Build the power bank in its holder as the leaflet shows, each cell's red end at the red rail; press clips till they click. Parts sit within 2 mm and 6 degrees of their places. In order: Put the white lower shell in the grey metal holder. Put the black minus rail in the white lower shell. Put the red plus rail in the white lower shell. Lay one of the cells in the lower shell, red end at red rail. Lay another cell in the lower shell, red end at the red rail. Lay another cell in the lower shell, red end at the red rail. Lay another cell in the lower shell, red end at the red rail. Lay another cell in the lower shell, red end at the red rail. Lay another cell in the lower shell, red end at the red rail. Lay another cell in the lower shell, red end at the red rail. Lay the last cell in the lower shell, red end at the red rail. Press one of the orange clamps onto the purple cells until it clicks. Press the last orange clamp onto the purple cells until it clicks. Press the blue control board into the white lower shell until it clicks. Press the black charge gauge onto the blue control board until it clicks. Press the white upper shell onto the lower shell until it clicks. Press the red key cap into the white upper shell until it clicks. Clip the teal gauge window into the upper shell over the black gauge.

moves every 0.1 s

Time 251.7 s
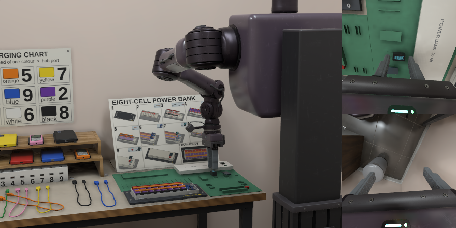C511 R623606754500600501433499574110e627586669 L536641711501599486476514596040e496539666

L501508497
L500508497e507502501
L499506497
hold
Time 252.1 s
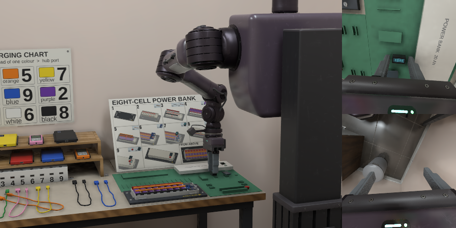C511 R623606754500600501433499574110e627586669 L536644711500599485476514596040e500540667

L500500498
L500500498500501500478
hold
hold
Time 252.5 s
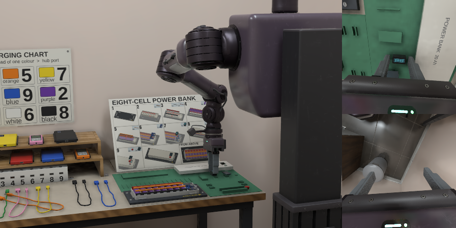C511 R623606754500600501433499574110e627586669 L536644711500599485477515596034e500540667

hold
hold
hold
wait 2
L499492498
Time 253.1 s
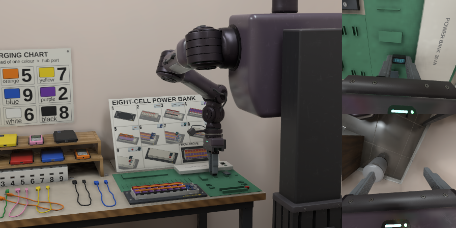C511 R623606754500600501433499574110e627586669 L536644711499599485476515596029e500540667

L498485496501500500500e493488500
L492480488502499500500e480481497
L485479477502499500500e468482491
L479485466502499499500e459490483
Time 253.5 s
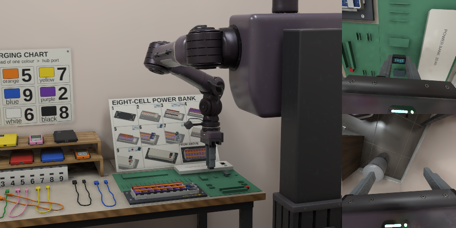C511 R623606754500600501433499574110e626586669 L532635704500599488476511596029e490533665

L475494459503499499500e456494477
L473499457504499500500
L474499457504499500500
L475499457504499500500
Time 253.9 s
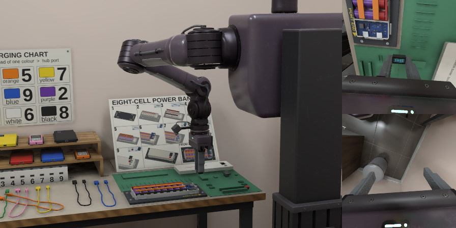C511 R623606754500600501433499574110e626586669 L521635685500600495474505596029e471531651

L476500458504499500500e467504464
L477503462503499500500e473504466
L480505468503500500500
L488507479
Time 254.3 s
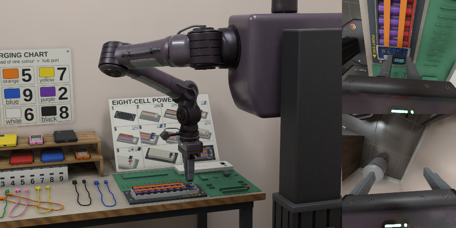C511 R623606754500600501433499574110e626586669 L512636669500600500473500596029e458531635

L495509490
L498506496
hold
hold
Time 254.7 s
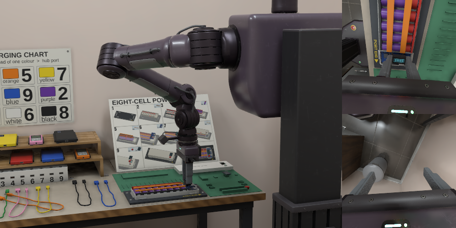C511 R623606754500600501433499574110e627586669 L511639668500600499473500596029e457533633

hold
hold
hold
L501500500
L502500500
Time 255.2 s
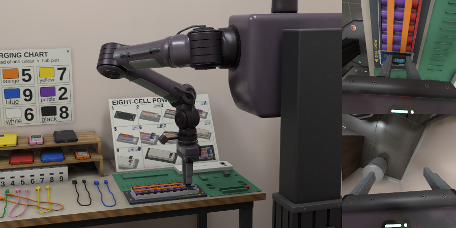C511 R623606754500600501433499574110e626586669 L511639668500600500473500596029e457533633

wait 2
L500499499
hold
L500500499
L500502499
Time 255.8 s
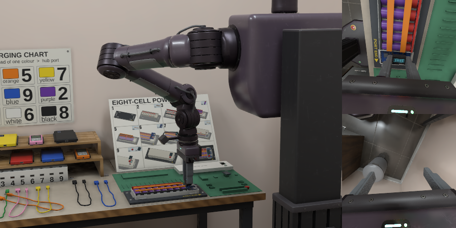C511 R623606754500600501433499574110e626586669 L511639668500600500473500596029e457533633

L500504499
L500506499
L500508499
L500508499
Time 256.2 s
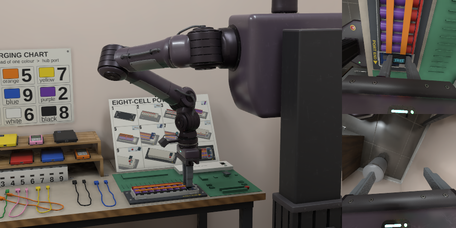C511 R623606754500600501433499574110e626586669 L511641668500600499473500596029e458534634

L500506499
L501506499
hold
L501506499500499499500
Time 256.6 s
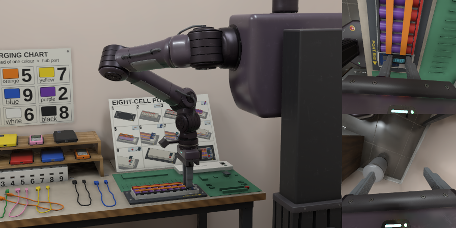C511 R623606753500600501433499574110e626586669 L511642668499600500473500596029e458534634

hold
hold
L500501499
L500498499
L501496499
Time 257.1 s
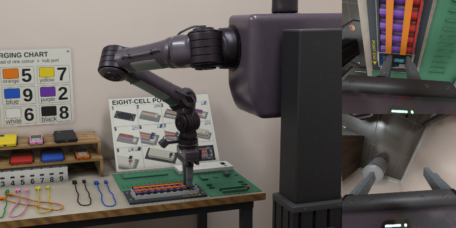C511 R623606754500600501433500574110e627586669 L511642668499600500473500596029e458534634

hold
hold
hold
hold
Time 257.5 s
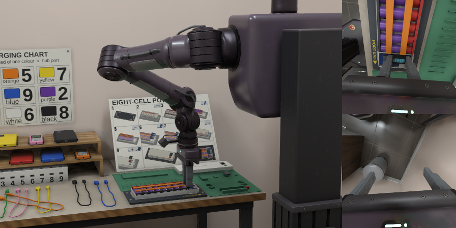C511 R623606754500600501433499574110e627586669 L511641668500600500473500596029e457534633

hold
L500500499
L500502499500500500510
L500502499500500500507
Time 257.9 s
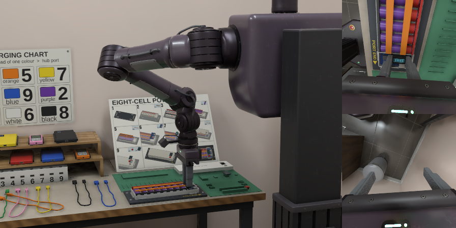C511 R623606754500600501433499574110e626586669 L511641668499600500473500596029e457534633

hold
hold
hold
hold
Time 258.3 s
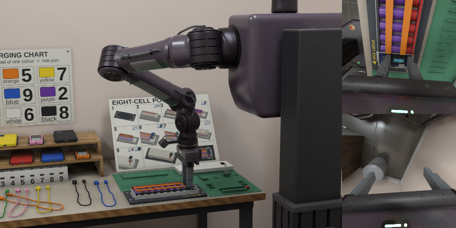C511 R623606754500600501433499574110e626586669 L511642668500600500473500596036e457534634

hold
hold
L501493499
L501485501500500500540
L504480512500500500540
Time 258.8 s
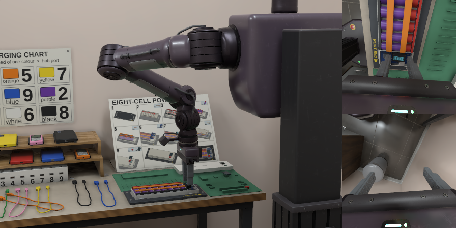C511 R623606754500600501433499574110e626586669 L511638668500600500473500596036e457533633

L508480525500500500540e510490518
L512486537500500500540e517491527
L514492544500500500540
L515495547500500500539
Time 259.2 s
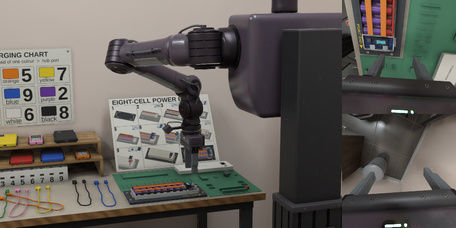C511 R623606754500600501433500574110e627586669 L515632684500600500473500596070e463530643

L515496547
L515496546
L515497546
L515497546
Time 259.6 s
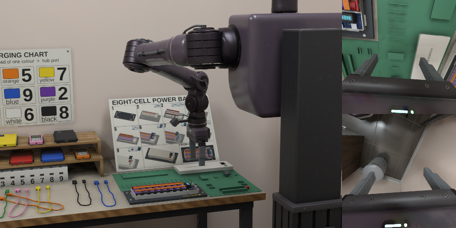C511 R623606754500600501433499574110e627586669 L522631706500600500473501596095e476531656

L514496545
L513497542
L511499536
L507502523
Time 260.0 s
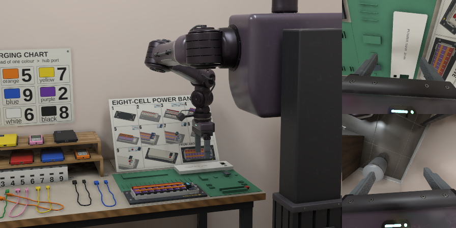C511 R623606754500600501433499574110e627586669 L527630725500600499473501596095e493532666

L503503511
L500502503
hold
hold
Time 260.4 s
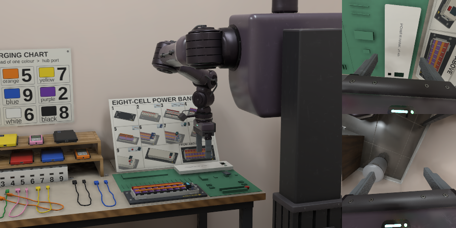C511 R623606754500600501433499574110e627586669 L528631728500600500473500596095e496533667

L499500499
hold
hold
hold
hold
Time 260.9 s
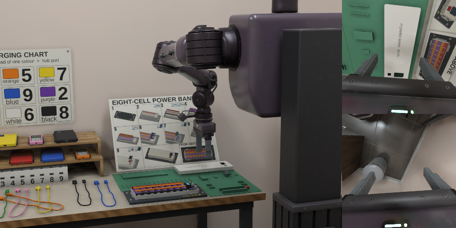C511 R623606754500600501433499574110e626586669 L528632728500600500473500596095e497533667

L499499497
hold
L498499498
hold
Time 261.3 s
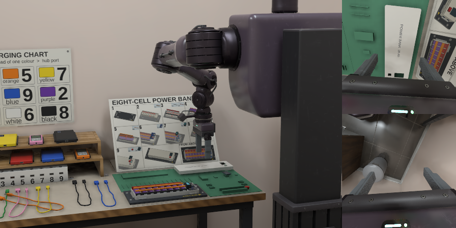C511 R623606754500600501433499574110e626586669 L527632728500600500473500596095e496533667

hold
L500499498
L500503498
L500508498
L500514498e509506501
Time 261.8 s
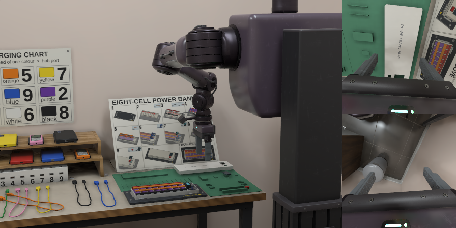C511 R623606754500600501433499574110e627586669 L527634728500600500473500596095e497534667

L500519499
L500520499
L499519498
L499513498
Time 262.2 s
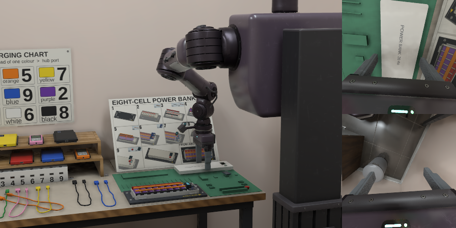C511 R623606754500600501433499574110e627586669 L527643728500600500473500596095e500538667

L500507498
hold
hold
L499499498500500500474
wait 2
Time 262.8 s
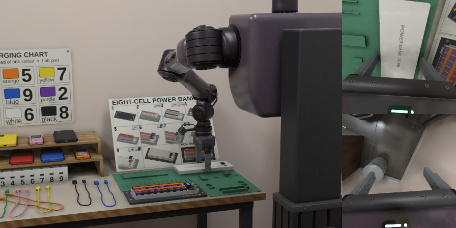C511 R623606754500600501433499574110e627586669 L527644728500600500473500596095e501540667

hold
hold
hold
hold
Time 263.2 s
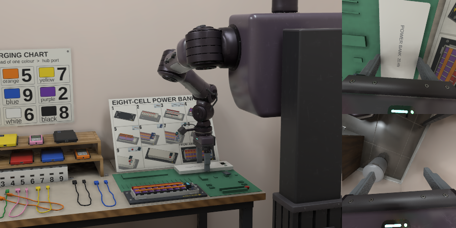C511 R623606754500600501433499574110e627586669 L528645728500600500473500596079e501540667

hold
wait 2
L499492498
L498484495
L492479485
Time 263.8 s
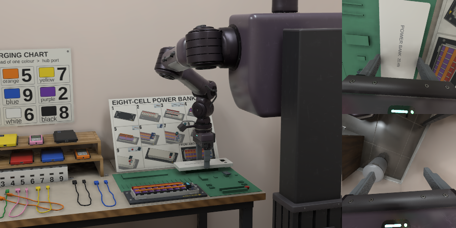C511 R623606754500600501433499574110e627586669 L527640727500600500473500596079e499538667

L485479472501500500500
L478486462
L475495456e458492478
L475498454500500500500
